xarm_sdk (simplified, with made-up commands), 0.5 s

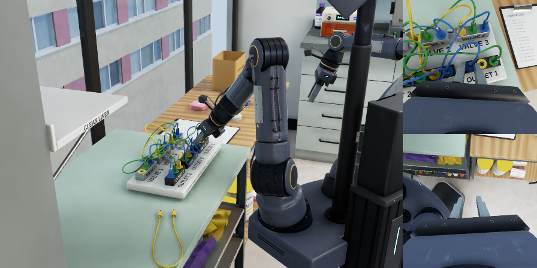R 332 -239 212, 26 26 -93, 71 -71 0, 30. L 498 154 80, 60 19 -78, 31 -95 0, 21. Base. Camera -785 1046 788, 75 -53 -40, -58 -82 -1
right.set_servo_cartesian([331.9, -239.0, 211.6, -179.9, -21.9, 44.9])
right.set_gripper_position(234)
left.set_servo_cartesian([497.6, 154.1, 80.4, 179.8, -38.8, 18.4])
left.set_gripper_position(160)
base.move(0.0, 0.0, 0.0)

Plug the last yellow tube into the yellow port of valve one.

right.set_servo_cartesian([331.6, -239.0, 211.6, -179.9, -21.9, 44.9])
left.set_servo_cartesian([452.0, 146.0, 138.8, 170.8, -33.1, 25.6])
base.move(-0.1, 0.1, 0.0)
